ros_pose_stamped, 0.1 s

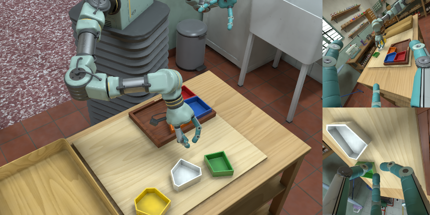R 555 -439 90, 40 -8 -91, -9 99 -13, 20, tips 0 -18 147, 15 9 146, -15 9 146. L 439 92 296, 11 -99 -7, -99 -10 -11, 142, tips 0 82 147, 71 -41 147, -71 -41 147. Base. Camera 858 -1210 1038, -34 64 -69, 88 47 0
right_pose: {position: {x: 0.5550, y: -0.4392, z: 0.0903}, orientation: {x: -0.056, y: 0.976, z: -0.053, w: 0.203}}
right_gripper: {position: 0.0197}
right_thumb: {thumb_x: 0.0000, thumb_y: -0.0180, thumb_z: 0.1467}
right_index: {index_x: 0.0152, index_y: 0.0089, index_z: 0.1461}
right_middle: {middle_x: -0.0155, middle_y: 0.0089, middle_z: 0.1463}
left_pose: {position: {x: 0.4391, y: 0.0917, z: 0.2957}, orientation: {x: 0.516, y: -0.519, z: 0.533, w: 0.425}}
left_gripper: {position: 0.1421}
left_thumb: {thumb_x: 0.0000, thumb_y: 0.0820, thumb_z: 0.1466}
left_index: {index_x: 0.0711, index_y: -0.0410, index_z: 0.1465}
left_middle: {middle_x: -0.0711, middle_y: -0.0410, middle_z: 0.1465}
base: {forward: 0.0000, left: 0.0000, turn_left: 0.000}

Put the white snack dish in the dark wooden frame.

right_pose: {position: {x: 0.5835, y: -0.4837, z: 0.0778}, orientation: {x: 0.022, y: 0.970, z: -0.033, w: 0.239}}
right_gripper: {position: 0.0200}
right_thumb: {thumb_x: 0.0000, thumb_y: -0.0178, thumb_z: 0.1468}
right_index: {index_x: 0.0155, index_y: 0.0090, index_z: 0.1462}
right_middle: {middle_x: -0.0152, middle_y: 0.0091, middle_z: 0.1463}
left_pose: {position: {x: 0.4393, y: 0.0917, z: 0.2956}, orientation: {x: 0.516, y: -0.519, z: 0.533, w: 0.425}}
base: {forward: 0.0001, left: 0.0000, turn_left: 0.000}
